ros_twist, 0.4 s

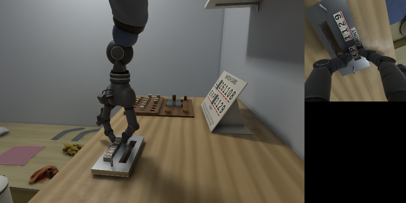R 248 -633 844, 0 6 -100, 40 91 5, 63, tips 0 -18 176, 15 17 178, -15 118 160. Base. Camera -299 -848 1122, 94 18 -27, 19 -98 -1

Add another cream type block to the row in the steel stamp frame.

twist: {linear: {x: 0.001, y: 0.000, z: 0.000}, angular: {x: 0.00, y: 0.00, z: 0.00}}
gripper: {position: 0.062}
thumb: {thumb_x: 0.000, thumb_y: -0.011, thumb_z: 0.005}
index: {index_x: 0.000, index_y: 0.017, index_z: 0.007}
middle: {middle_x: 0.000, middle_y: 0.000, middle_z: 0.000}
cmd_vel: {linear: {x: 0.000, y: 0.000}, angular: {z: 0.000}}
